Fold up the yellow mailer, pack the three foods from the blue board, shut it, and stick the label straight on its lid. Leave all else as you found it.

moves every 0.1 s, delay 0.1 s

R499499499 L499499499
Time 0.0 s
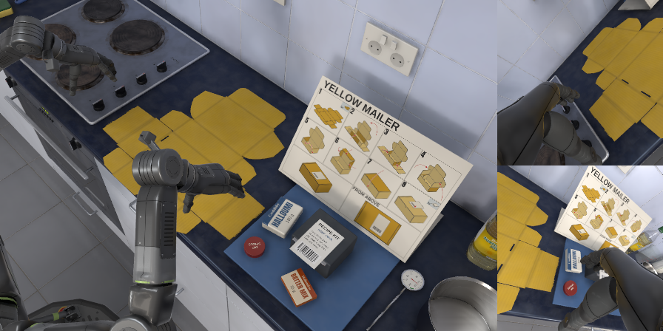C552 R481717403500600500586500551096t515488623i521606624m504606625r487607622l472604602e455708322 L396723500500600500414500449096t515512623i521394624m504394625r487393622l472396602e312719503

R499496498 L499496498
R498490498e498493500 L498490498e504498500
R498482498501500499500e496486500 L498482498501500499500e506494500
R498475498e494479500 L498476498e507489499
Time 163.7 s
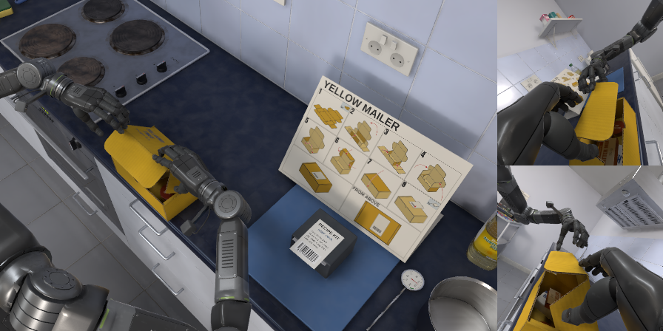C552 R453733430447569549454428552080t515503625i522599626m504597625r488596622l472596606e489728320 L415721457550584479422554532075t515497625i521408626m504406625r488407621l472406608e301723476

L515504491500484510500t500500499i500501499m500505500l500502501e515487510
L515505492500484510500m500504500
L515505493501484510500t500497500m500501500
L515505493501484510500t500501500i500502500m500501500
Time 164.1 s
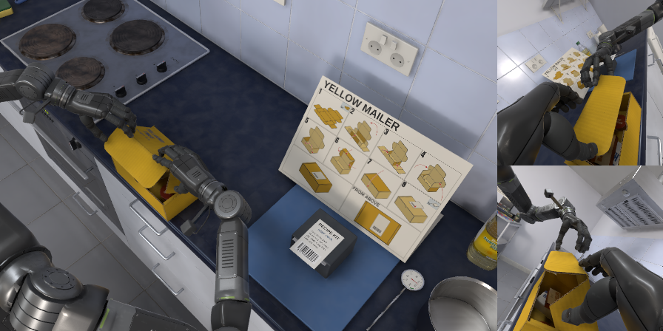C552 R453733430447569549454428552080t515503625i522599626m504597625r488596622l472596606e489727320 L420723453542590490411543514070t515495624i521409625m504410625r488410621l472408608e306717479

L516505493501484510500t500501500
L516505493501484510500
L516505493501484510500
R503498501499500499500 L515505493501485509500
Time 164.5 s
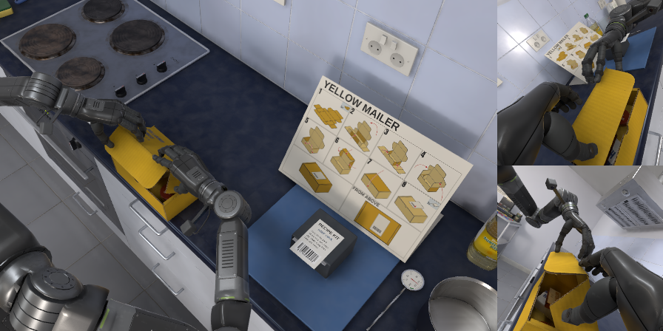C552 R453733430447569549454428552080t515503625i522599626m504597625r488596622l472596606e489727320 L426725451530595498405530495070t515496624i521411625m504411625r488410621l472408608e320717482

R514484506496500497500 L510503496500490506500
R527472513492500495500t500502500i499499500m500498500r500498500l500499501 L504501498500495503500
R535476526490499493500
R536493537489499492500t500503500i500501499
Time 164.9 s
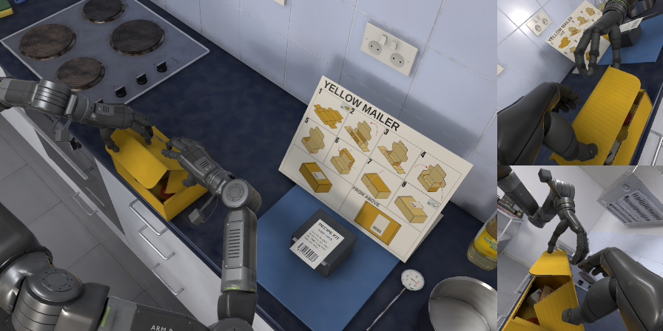C552 R461727433450574544451433556076t515504625i521594627m504596625r488595622l472596606e491724324 L429726450523597502404523484071t515496624i521411625m504411625r488410621l472408608e332716483

R534508544489499493500t500497499i500508498m500498500l500501500e503486557
R532514546489499493500i500503498m500497500r500498500l500499501e499485559
R520520546490499492500i500500498m501500500r500500499l499500500e495485559
R505524546490499492500t500514500i500499500m500496500l500499500 Lt499499501
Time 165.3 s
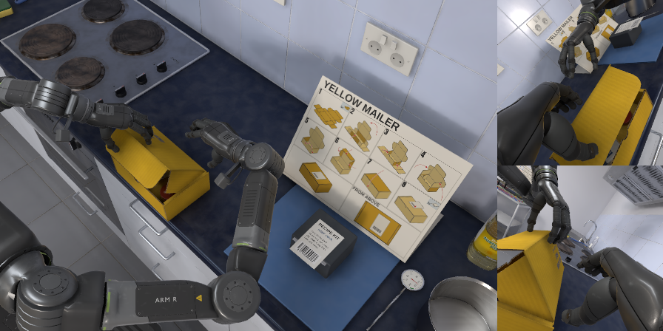C552 R474731449456584532445447564077t515502625i521596627m504593625r488593622l473595607e493718345 L429727450523597502404523484070t516496624i521411625m504411625r488410621l472408608e332716483

R486527543490499492500t499500500i500507498m500499500r500499500
R471528538491499493500t500498500i500503499r500499500l500499500
R462532534494500495500
R460535529
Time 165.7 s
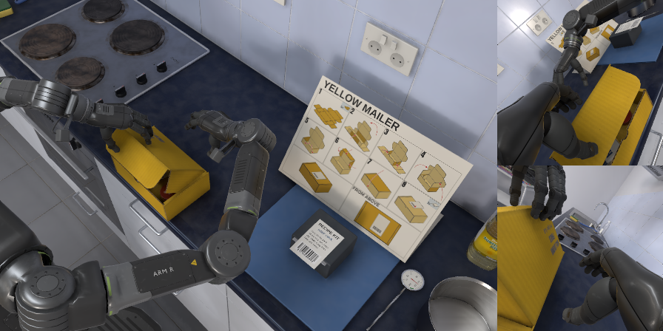C552 R469742465463591519439461569076t515504625i521598626m504592625r488593621l472594607e488715365 L429727450523597502404523484069t516495625i521411625m504411625r488410621l472408608e332716483

R463542519i500498500 Lt499500499
R468543509i500497500e489521505
R479531501e494515500
R491513499
